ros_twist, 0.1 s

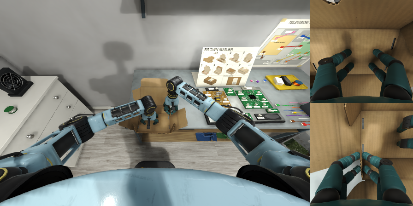R 471 -105 52, -18 1 -98, 2 100 1, 1, tips 19 -9 132, 19 8 132, -19 11 131, -19 -8 131. L 412 33 19, 5 1 -100, 2 100 1, 48, tips 19 34 133, 19 -30 131, -19 -26 131, -19 26 131. Base. Head 0 56. Camera 123 -2 668, 56 0 -83, 0 -100 0

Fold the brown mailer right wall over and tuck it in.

right_twist: {linear: {x: -0.001, y: 0.017, z: 0.001}, angular: {x: -0.07, y: 0.00, z: 0.00}}
right_gripper: {position: 0.000}
right_thumb: {thumb_x: 0.000, thumb_y: 0.080, thumb_z: -0.040}
right_index: {index_x: 0.000, index_y: -0.130, index_z: -0.070}
right_middle: {middle_x: 0.000, middle_y: -0.129, middle_z: -0.059}
right_ring: {ring_x: 0.000, ring_y: 0.130, ring_z: -0.061}
left_twist: {linear: {x: -0.001, y: 0.030, z: -0.030}, angular: {x: 0.00, y: 0.00, z: 0.00}}
left_gripper: {position: 0.050}
left_thumb: {thumb_x: 0.000, thumb_y: -0.010, thumb_z: -0.001}
left_index: {index_x: 0.000, index_y: 0.023, index_z: 0.007}
left_middle: {middle_x: 0.000, middle_y: 0.000, middle_z: 0.000}
left_ring: {ring_x: 0.000, ring_y: 0.000, ring_z: 0.000}
cmd_vel: {linear: {x: 0.000, y: 0.000}, angular: {z: 0.00}}
head: {pan: 0.00, tilt: 0.00}
